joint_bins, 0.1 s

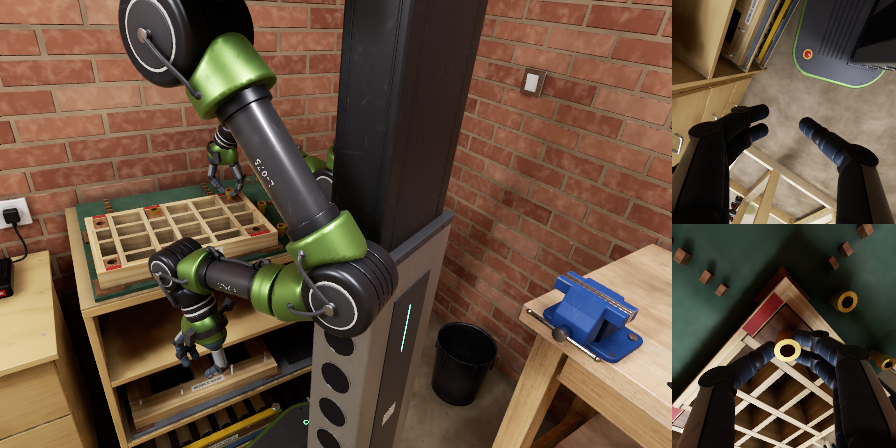R joints -3 7 106 15 -81 154, 534 -178 944, -8 -5 -100, -86 -50 10, 14, tips 0 -15 143, 12 16 145, -12 16 145. L joints 9 -48 128 0 -108 0, 133 229 835, 20 3 -98, -97 -15 -21, 32, tips 0 25 145, 12 -24 146, -12 -24 146. Torso joints 703. Base. Camera -417 563 1513, 51 -70 -49, -78 -62 7

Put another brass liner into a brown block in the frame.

128 128 127 128 129 127 0 128 128 128 128 128 128 128 128 128 128 128 128 128 128 128 65 128 128 128 128 128 128 128 128 128 128 128 128 128
